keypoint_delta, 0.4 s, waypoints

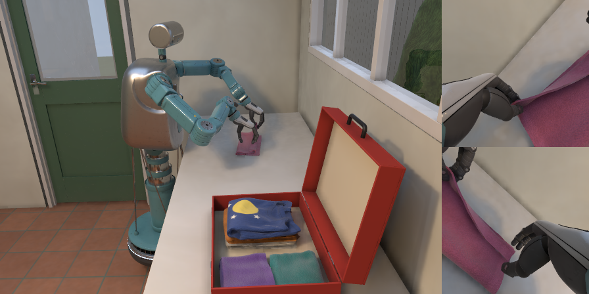R 104 679 1722, 0 100 0, 99 0 -12, 42, tips 16 18 124, 21 75 125, 4 75 125. L 171 678 1939, 0 100 0, -99 0 17, 0, tips 15 -41 123, 20 -55 125, 4 -52 124. Base. Camera 749, -2 38 92, 100 5 0

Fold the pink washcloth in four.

R500500500505500500496500501t500499500i500500500m500500500 L496489499499500501500500501t503480492i499515494m500506497 B500500500
